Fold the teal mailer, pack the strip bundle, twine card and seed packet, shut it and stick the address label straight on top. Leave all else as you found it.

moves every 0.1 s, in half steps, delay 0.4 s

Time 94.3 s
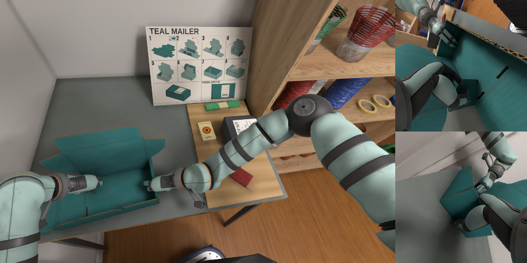C555 R483660302471591528405477477006t509533603i518550604m504554604e567574315 L435653298480592532407493463000t515474592i517460591m505462553e438625210

R498502504498498495500t508528484 Li504515484
R496498503492496489500
R496496503489496486500
R496494503487496485500
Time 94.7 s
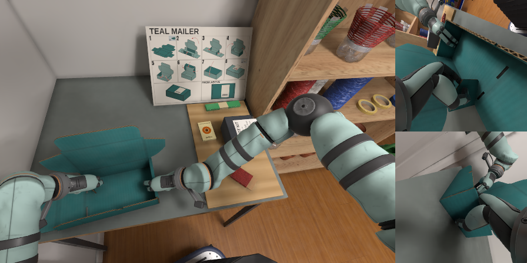C555 R483660302471592528405477478004t509534603i519549604m503552604e567574315 L435653299480592532407493463000t515474592i517460591m505462553e438625210

R497494501486498484500
R496494500484498483500
R496494500484498483500
R497494501487498485500 L509498500
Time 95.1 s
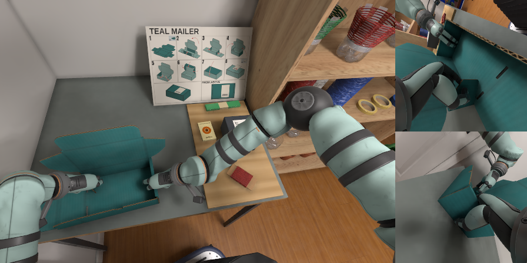C555 R483659302478595523404483477003t510534603i520549604m503551604e563569315 L435653299480593532407493463000t515474592i517460590m505462553e438625210

R505494507492496489500 L517498502500498500500
R517494515496492496500t505529483i497484492m501495498 L528496503500492500500
R530494526498486499500 L542496505500488500500
R540494533500480500500 L555496507500484500500
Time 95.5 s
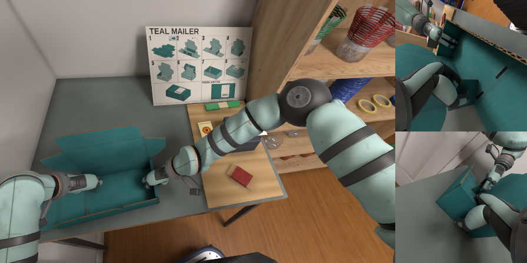C555 R483659303491599510403494477004t511534603i520549604m503551603e557563312 L435653299480593532407493463000t515474592i517460590m505462553e438625210

R542496536499478502500 L557498506500482500500
R540496537499480502500 L557498506502482501500
R540496536498480499500 L559498507501480498500e536522504
R538494532498480499500 L557498506501482498500e537522507
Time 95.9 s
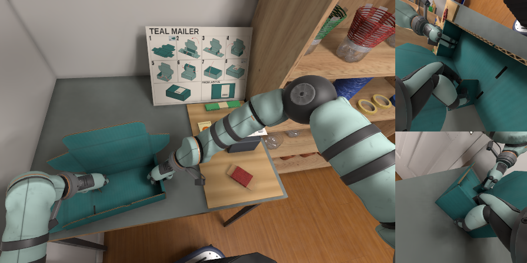C555 R488659307494600508405497469004t511534603i518549604m504551603e559561313 L441653299477593530411493455000t515474592i517460590m505462553e440627209

R530494526500484500500 L547498505500486500500
R521496517500488500500t504529483 L536496504500490500500
R508496506 L521496502
hold
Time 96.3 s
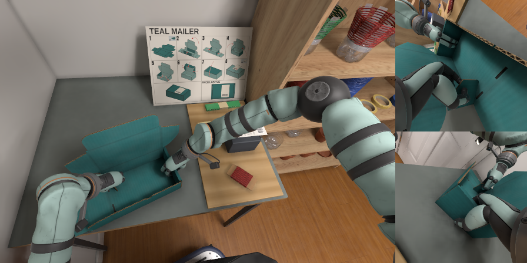C555 R497659316493600507411497454004t511534603i518549604m504551603e569564317 L452653301473593526419493442000t514474592i517460590m505462553e446631209

L507498499i504515486
hold
R497494496
L506498501
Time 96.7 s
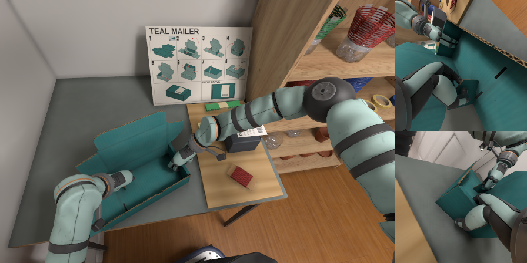C555 R501659319492599506414497448004t511534603i518549604m504551603e573565318 L457653301471593525423493436000t514474592i517460590m505462553e450633209

R496496496e499510497 L506500501e505494503
Re496510494 Le509488500
Re493506492 Le513478497
Re490504488 Le513472495
Re489504486 Le513468495
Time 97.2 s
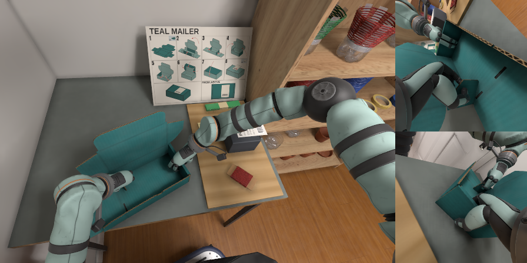C555 R501659319493600506414497448004t510534603i518549604m504551603e573565318 L457653301471593525423493437000t514474592i517460590m505462553e450633209

Re491504487 Le515470496
Re491504487 L506498501e512472499
R497494496t504529483m500496499e492502489 Le509476500
Re493502492 L506498501
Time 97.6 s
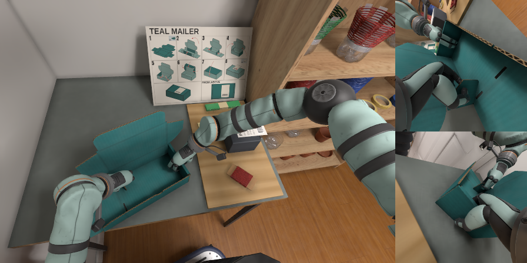C555 R501659319493600506414497448004t510534603i518549604m504551603e573565316 L457653301471593525423493437000t514474592i517460590m505462553e452629208

hold
hold
hold
hold
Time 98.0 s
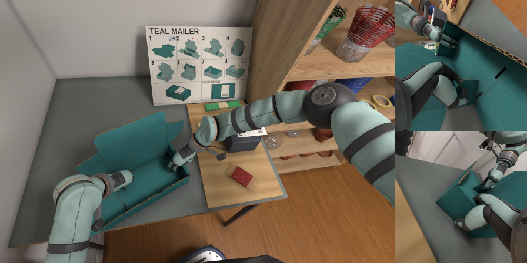C555 R501659319493600506414497448004t510534603i518549604m504551603e572565314 L457653301471593525423493437000t514474592i517460590m505462553e454623206

Lt499478485i504514486
Rt502523489i499488495m500497499 Lt500483490i503511490
Rt500508497i500496498m500499499 Lt499494497i501504497
Rt500499500i500501500m500501500 Lt500501500i500499500
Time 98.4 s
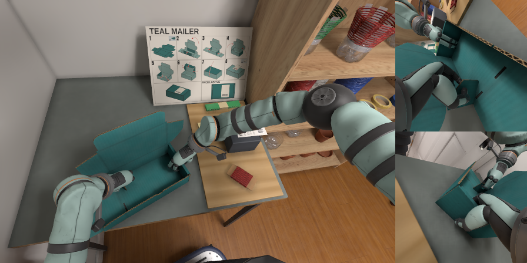C555 R501659320493600507414497448004t510534603i518549604m504551604e572565314 L457653301471593525423493437000t514474592i517460590m505462553e455622206

Rt500499500i500501500m500501500 Lt500501500
Rt500499499i500502500m500502500 Lt500502500i500498501
Rt500499499i500502500m500503500 Lt499503500i499498501
Rt501493500i500506501m500506501 Lt500505499i499493501m500500501
Rt502484501i500512501m500512501 Lt499508499i498486500m500501504
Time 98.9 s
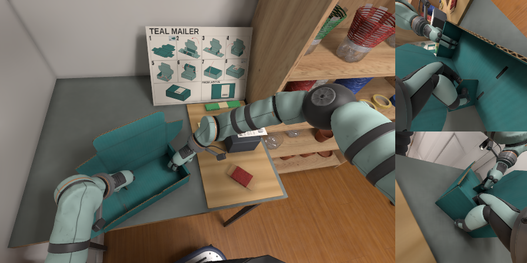C555 R501659319492600506414497448007t510532604i518550604m504552604e572565313 L457653301472593525423493437001t515475592i516460591m505462553e455622206

Rt502480501i500517501m500517501 Lt499510499i498483500
Rt502480501i499520500m500519501 Lt498512501i497481500m500501506
Rt501482500i499519500m500518500 Lt499511503i498485500m500500505
Ri499511500m500511500 Lt499507503m500500505
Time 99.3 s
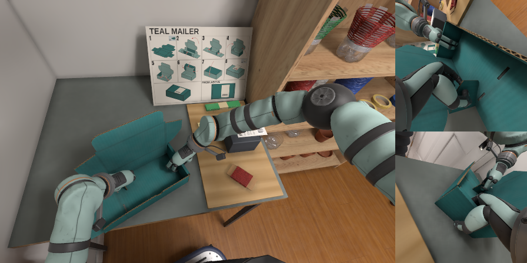C555 R501659319492600506414497448016t510527603i518555605m504556604e572565313 L458653301472593525423493437008t514479592i516455592m505462553e455622207

Ri500504500m500504500 Lt500502500
Rm500499500 Lt500498498
Lt500496497
hold
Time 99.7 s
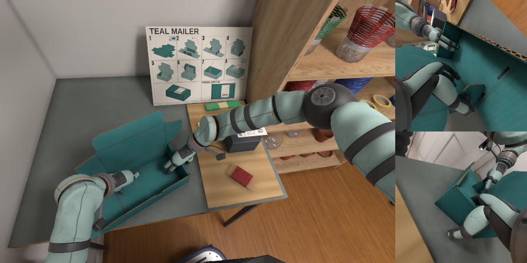C555 R501659319492600506415497448062t512504604i518578606m504579605e572565313 L458653302472593525423493437031t513493593i513434592m505464560e455622207

R501490498
R501454498
R499414497 L502490496
R494400495 L505458489501496498500
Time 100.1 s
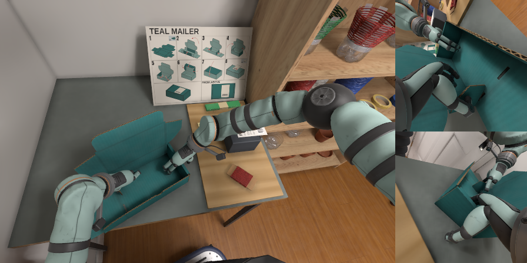C555 R501659319492600506415497448067t512500604i518579606m504579605e572565313 L458653301472593525423493437031t513491592i513431591m505464562e455622207

R479410488500502500500 L510428480501492498500
R449444477501504498500 L508436475501484494500
R425486467501506498500 L505462471501474489500
R436532471501506498500 L501480471500470487500
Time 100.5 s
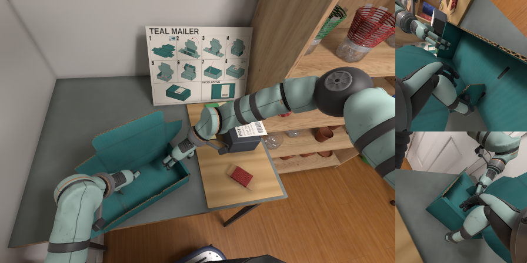C555 R500647319492599506414497448067t512500604i518579606m504579605e573556315 L458652301472593525423493437030t513490591i513431591m505464562e455622206

R462570481503504499500 L500488473500468487500e524518478
R484590492 L503492475502468487500
R499592497 L505494476502470487500
R504566497 L506494474500470487500
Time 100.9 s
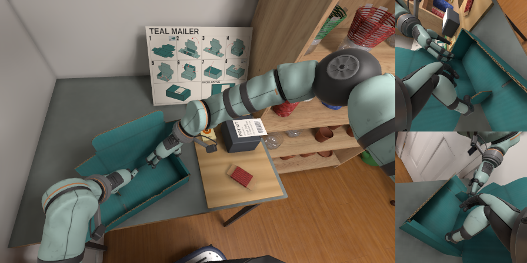C555 R488639314493600507413498451067t512500604i518579606m504579605e565546312 L459640295474594521433498426030t513490591i513431591m505464562e454623203

R504536497 L504496473500470487500
R503516499 L503496472501470489500
R504514500 L500496473501468489500
R504516500t501500501 L501496476502468487500e522508478
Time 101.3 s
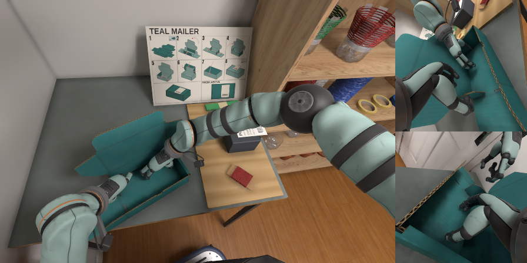C555 R484658313494600507412499452067t512500604i518579606m504579605e558563309 L459639290479596516453505412030t513490591i513431591m505464562e459626198

L500498478500470487500e508504475
L500498478499470488500e511504477
L501496476501470489500e512504475
Rt502500500 L501498476502470487500e509504473
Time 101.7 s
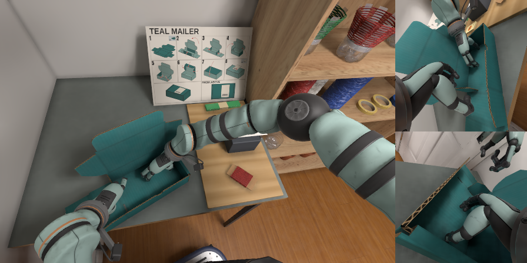C555 R484660312494599508412499453068t512499604i517579606m504579605e557567308 L460639283485598513476509403030t513490591i513431591m505464562e466629192

L501504476500470487500e519506476
Ri501500499 L501520480499474488500e527506473
L501532485500478491500e516502468
Rt503501500 L502522492e503500477
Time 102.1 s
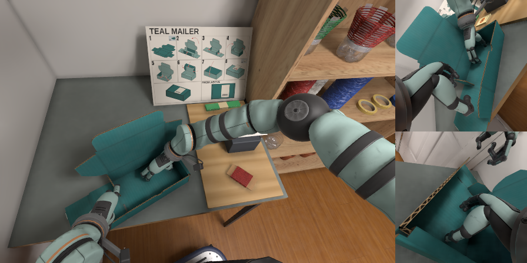C555 R484660312494599508412499453068t512499605i517579606m504579605e557567307 L460639278491599511497511401030t513490591i513431591m505464562e468630186

L501506498
Ri501500501 L502500501500500500500
Rt503501501m499500500
L502504501
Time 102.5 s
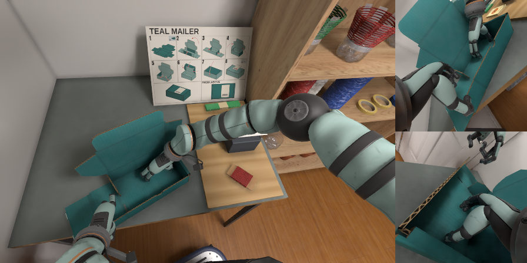C555 R484660312495599509412499453068t512499604i518579605m504579605e557566307 L460644273498599510520511403030t513490591i513431591m505464562e472631180

Rt503501501 L498534499500496500500
L493562501500494500500
L471546517
L453518537
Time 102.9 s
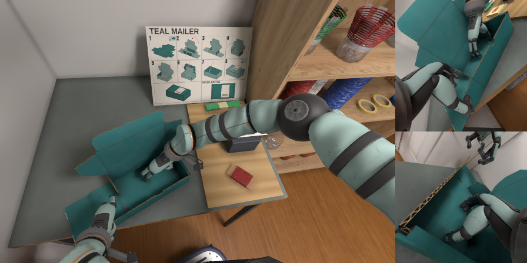C555 R484660312494599509412499453068t512499604i518580605m504579605e557567307 L461644273498599511520511403030t513490591i513431591m505464562e472631179

L459504551
L477502560
L497502565
Rt503501500 L516504563t499500499
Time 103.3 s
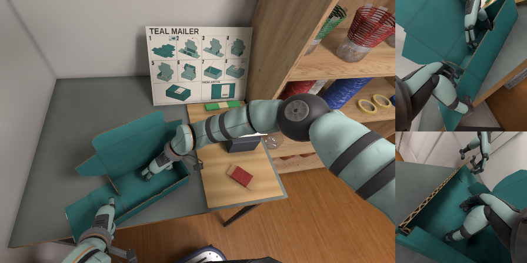C555 R484660312494599509412499453067t512499605i518580605m503579605e557567307 L456654276498599510522511403030t513490591i513431591m505464562e471631177

L534506553e495494542
Ri500499500 L547508541e494494530
L550510525e500498518
L548510510t501500500e501500507
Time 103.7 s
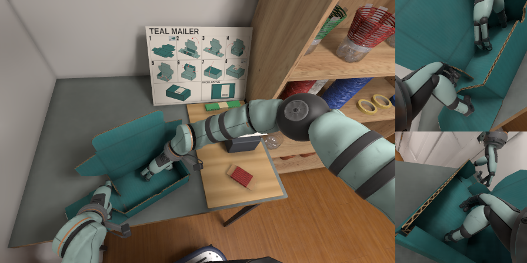C555 R484660312494599509412499453068t512499605i518579605m503579605e557566307 L452655289498599510522510403030t513490591i513431591m505464562e466630189

L542510501e505502498
L529506494t502500500
L498498499
Ri500500501 L469492505
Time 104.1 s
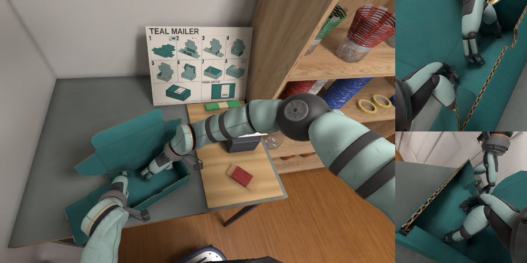C555 R484660312494599509412499453068t512499604i518579605m503579605e557567307 L462658296498599510522511403030t511490591i513431591m505464562e466629197

Rt504501500 L450488498
L441488489t501501500
Ri500497500 L458492490i498496501
Rt505497500 L479494497i497494501m500499501
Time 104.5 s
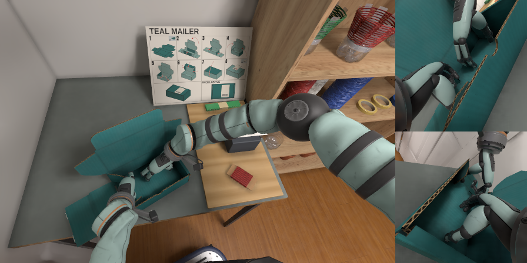C555 R484660312494599509412499453068t512499604i518580605m503579605e557567307 L465659296498599511522511403029t513490591i513432591m505464562e467629196

Ri501496500 Lt500506500i497493501
Rt505497500 Lt500507500i496491501
Ri502496500 L497496501t500508500i496490501m499498502
Rt506497500i502496501 Lt500509499i495489500
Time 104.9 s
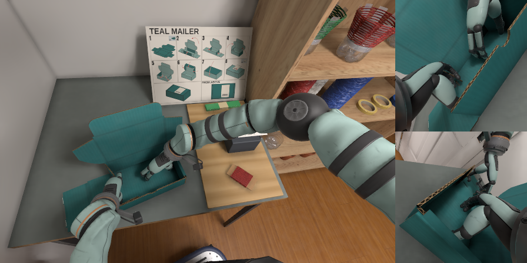C555 R484660313495599509412500453066t512502604i516581605m503579605e556566307 L456657294498599511522511403023t514486591i515436591m505464561e461627195

Rt506496500i502495501 L497488501t500510499
L498450499t500511499i494488500m499498502
L496412494i494487500
Rt505497500i502495501 L486416469505498503500t502511498
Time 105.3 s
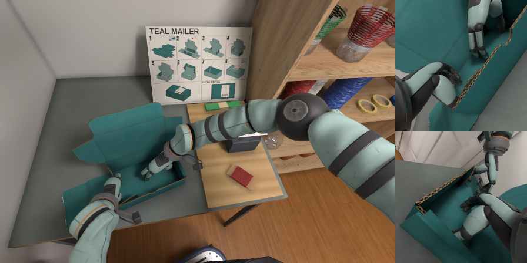C555 R484660313495599509412500453066t512501604i517580605m503579605e556566307 L456657294498599511522511403023t513486591i515436591m505464562e461627195

Ri500499500 L473450442512500504500t501503499i499502500m500501500
L459484424518502504500t501496499i501507500m501501499
L451512414518504504500t500494499i501507500
Rt505498501 L451530414516504503500
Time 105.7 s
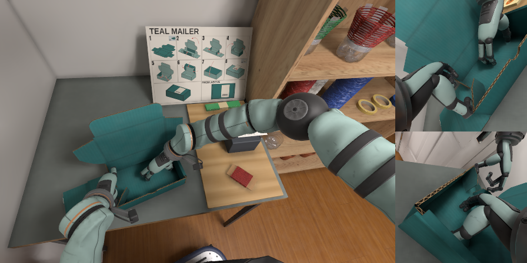C555 R484660313494599508412499452067t513499604i518578605m503579605e557566307 L455646293498599512522512403039t512495591i512424592m504462563e460627196

Ri501500501 L454544422514502503500i500502500
L460564440
Rt505498500 L469576458502500501500
Rt501500500i500499500m500499500 L482554478
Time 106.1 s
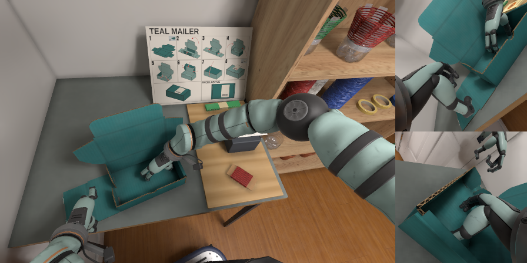C555 R484660312494599509412499452067t513499604i518578605m503579605e557567307 L446644276495597524520524405033t513492591i513430591m505463563e456625176

Rt501507500i500494500m500497500 L494526495502500501500
Rt501516500i500489500m500494500 L499522502505500503500
Rt501518500i500488500m500494500 L498524508510500503500
Rt501516500i500490500m500497500 L492516516508500502500
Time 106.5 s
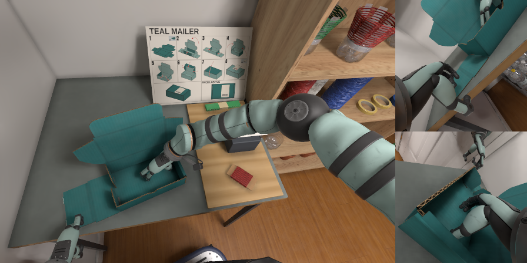C555 R484659312494599509412499452066t513500605i518578606m503579605e557567307 L438659264495596529519529406031t513490591i513431592m505463563e455620158

Rt501511500i501494500m500501500 L487504522504500500500
Rt502508500i501497500m500503500 L488486519
Rt502505500i501499500m500503500 L494470513497502501500
Rt501504500i501500500m500503500 L501464512493510501500
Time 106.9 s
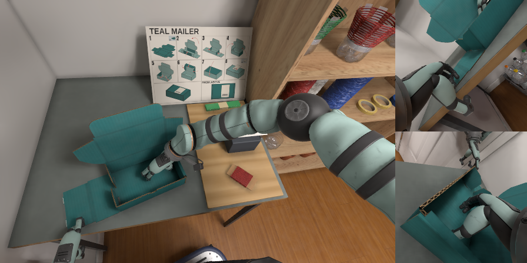C555 R484659312494599509412499453061t511501605i517576605m503573605e557566307 L437664265493594534518534408030t513490591i513431592m505463563e456621158

Rt501503500i501501500 L505460516492518498500
Rt501502500i501502500m500502500 L514444520490526497500
Rt501501501 L524428523489530499500
L535424528491532500500
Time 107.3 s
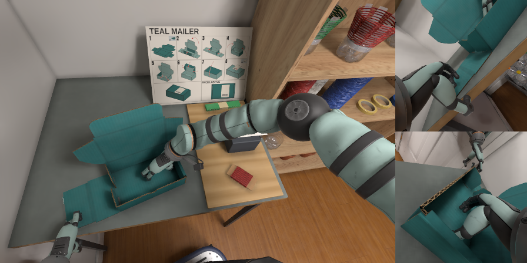C555 R484660312494599509412499453062t511501604i517575605m503576605e557566307 L435660268494594534517534407030t513490591i513431592m505463563e453620160

L546428534491532500500e444462550
R504516500t501501500i500504500 L555438538491532500500e457470561
Rm500501500 L561448539491534500500e465474567
L566458542494534499500
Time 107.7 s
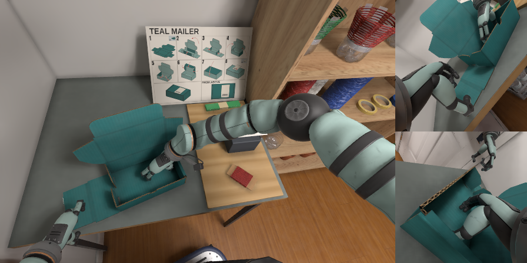C555 R484660312494599509412499453064t512500604i517575605m503578605e557567307 L439648273500596527498527404030t513490591i513431592m505463563e439612165

Rt501500500 L572468544498532499500
L577480547500532500500
L577494547500532500500
L569508541499532497500
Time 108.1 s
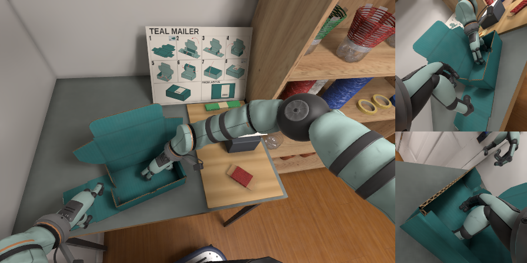C555 R484660312494599508412499453064t512500604i517575605m503578605e557567307 L451635280505598521474521406030t513490591i513431592m505463563e429605177

L558522531499532497500
L547534523500532500500e522516542
L531536513500530500500
L499504493499522502500
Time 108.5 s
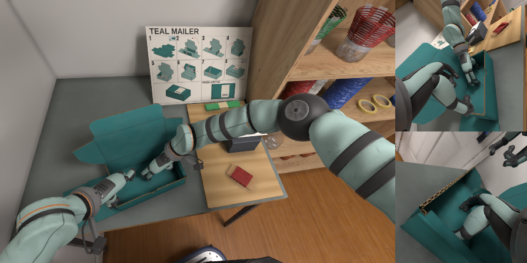C555 R484660312494599508412499453064t512500604i517575605m503579605e557567307 L468633290510598518452521415030t513490591i513431592m505463563e428604193

L466464474496514504500
L449454464493510505500
L444458464492508507500
L443464470492508507500
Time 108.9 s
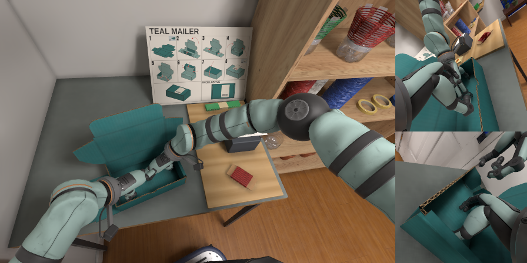C555 R484660312494599508412499453064t512500604i517575605m503579605e557567308 L476640294514598515434520428030t513490591i513431592m505463563e432607203

L448472474493508505500
L467484486496506503500
L488494496
hold
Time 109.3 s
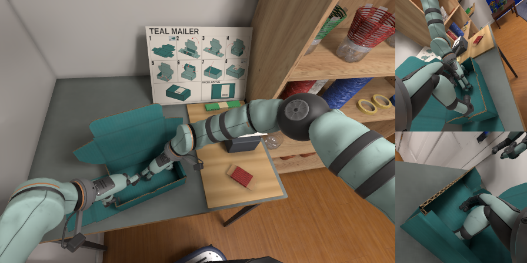C555 R484660312494599508412499452064t512500604i517575605m503579605e557567308 L465631286510599510427514433030t513490591i513431592m505463563e424598199

hold
hold
hold
hold
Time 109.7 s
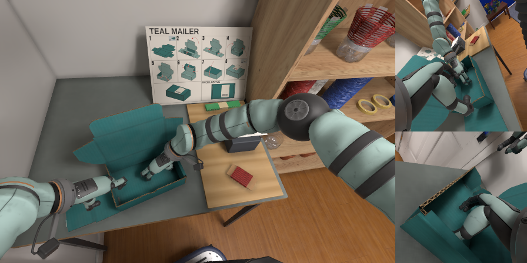C555 R484660312494599508412499453064t512500604i517575605m503579605e557567308 L459628283508599508425511435030t513490591i513431592m505463563e420593197

L504500502
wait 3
Le513522500
Le537556502
L502498501e556576508
L502498501499500502500e567578513
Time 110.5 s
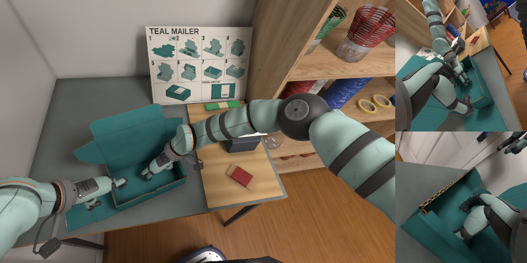C555 R484660312494599508412499452064t512500604i517575605m503579605e557567308 L460628284508599507425511435030t513490591i513431592m505463563e420593197

Le574574521
Le581566526
Le586558533
Le589548537
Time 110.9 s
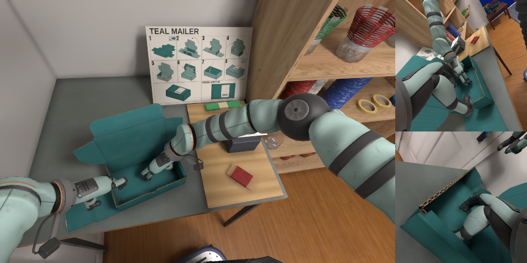C555 R484660312494599508412499452064t512500604i517575605m503579605e557567308 L460628284509599508425511435030t513490591i513431592m505463563e427603197

Le580534537
hold
Le515504510
hold
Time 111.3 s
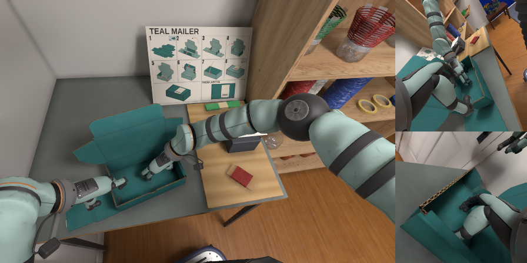C555 R484660312494599508412499452064t512500604i517575605m503579605e557567307 L460628283508599508425511435030t513490591i513431592m505463563e445618203

hold
L484502501497486505500
L469508500496472509500
L462510499496468509500
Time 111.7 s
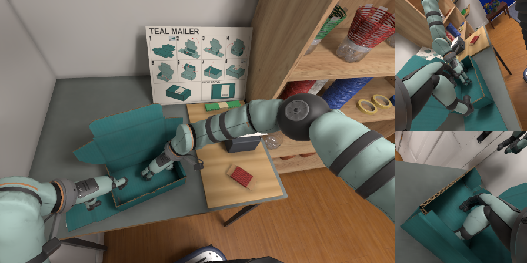C555 R484660312494599508412499452064t512500604i517575605m503579605e557567307 L460628284508599507425511435030t513490591i513431592m505463563e456622208

L462508499496466509500e512508495
L464508500495466511500e513506497
L466508501495468511500e509504495
L464508500495468511500e508504497
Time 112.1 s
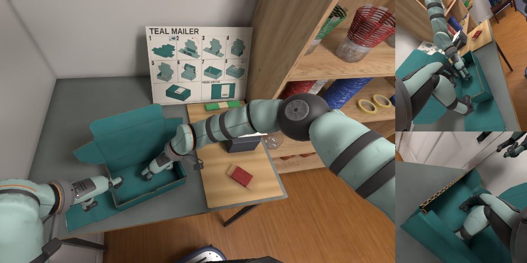C555 R484660312494599508412499452064t512500604i517575605m503579605e557567307 L456629284504600506432507427030t513490591i513431592m505463563e456623207

L464510500495468511500
L464510500495468511500
L464508500495466511500
L466508501495468511500
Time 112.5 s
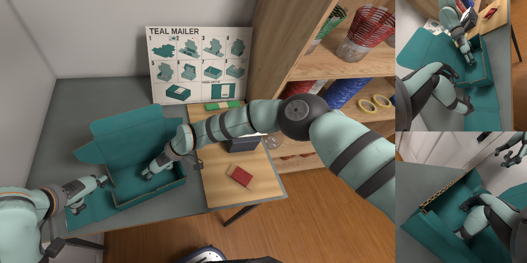C555 R484660312494599508412499453064t512500604i517575605m503579605e557567307 L448632283496600502452500412030t513490591i513431592m505463563e458624205

L466510501495468511500
L463510502495468511500
L462512504495468511500
L462524515496470509500
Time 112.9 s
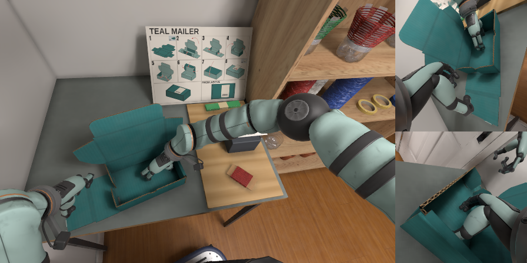C555 R484660312494599508412499452064t512500604i517575605m503579605e557567307 L439634283489599496476493403030t513490591i513431592m505463563e459625205

L461538530496474507500
L466552546497484505500
L475564555
R504510500 L482578545
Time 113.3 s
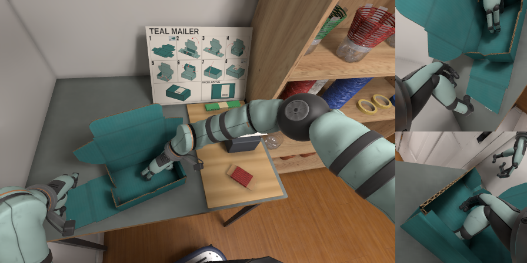C555 R484660312494599508412499453064t512500604i517575605m503579605e557567307 L430637283483598488502488401030t513490591i513431592m505463563e459624206

R504504500 L489582528
R504500500 L496560512
R504496500 L503532499
R505494498499500502500t500499500 L508512493
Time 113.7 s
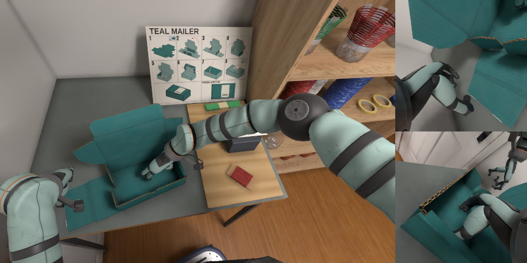C555 R484660312494599508412499453064t512500604i517575605m503579605e557567307 L423649292482597483515485402030t513490591i513431592m505463563e457622211

L508502488
L509500487
L507500486
L507502486500498500500
